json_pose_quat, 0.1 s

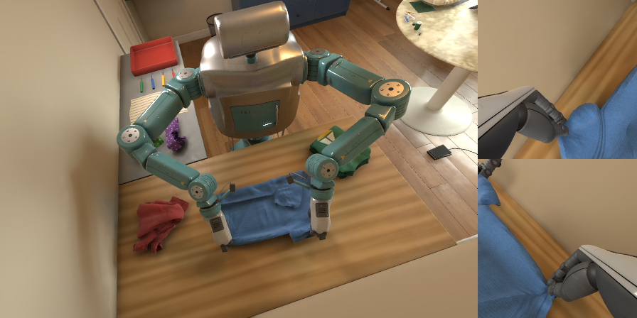R 665 -156 37, 12 3 -99, 97 20 12, 0, tips 13 39 125, 21 48 125, 3 48 126. L 669 122 69, 10 0 -99, -99 7 -10, 0, tips 16 -39 125, 22 -51 126, 4 -46 125. Base. Camera 859 -45 818, -55 -5 -83, 8 99 -12
{"right": {"position": [0.665, -0.156, 0.037], "rotation": [0.039, 0.629, 0.775, 0.049], "gripper": 0.000, "thumb": [0.013, 0.039, 0.125], "index": [0.021, 0.048, 0.125], "middle": [0.003, 0.048, 0.126]}, "left": {"position": [0.669, 0.122, 0.069], "rotation": [0.037, -0.680, 0.731, -0.036], "gripper": 0.000, "thumb": [0.016, -0.039, 0.125], "index": [0.022, -0.051, 0.126], "middle": [0.004, -0.046, 0.125]}, "base": [0.000, 0.000, 0.000]}

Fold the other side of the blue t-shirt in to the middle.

{"right": {"position": [0.658, -0.157, 0.043], "rotation": [0.053, 0.628, 0.773, 0.065], "thumb": [0.021, 0.080, 0.101], "index": [0.018, 0.024, 0.111], "middle": [0.006, 0.033, 0.117]}, "left": {"position": [0.649, 0.118, 0.084], "rotation": [0.054, -0.704, 0.706, -0.050], "thumb": [0.021, -0.080, 0.102], "index": [0.017, -0.022, 0.110], "middle": [0.006, -0.033, 0.117]}}
